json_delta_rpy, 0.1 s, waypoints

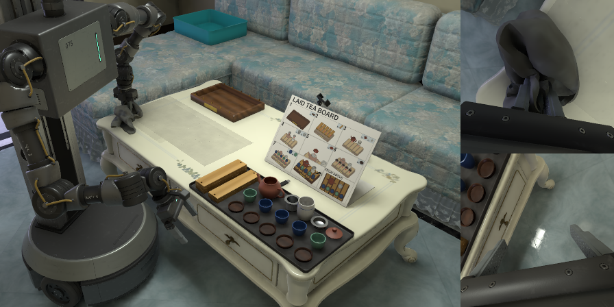R 559 -190 547, 47 15 -87, 13 -99 -10, 110. L -104 552 481, -3 1 -100, 100 -4 -3, 21. Base. Camera 1032 -1146 1505, -28 79 -54, 94 33 0

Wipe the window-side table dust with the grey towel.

{"right": {"position": {"x": 0.0, "y": 2.3, "z": 0.8}, "rotation": {"roll": -0.2, "pitch": 0.3, "yaw": -0.2}}, "left": {"position": {"x": 61.2, "y": -30.2, "z": -14.0}, "rotation": {"roll": -0.6, "pitch": -1.6, "yaw": -0.2}, "grip": 0.11}, "base": {"forward": -0.1, "left": 0.0, "turn_left": 0.0}}
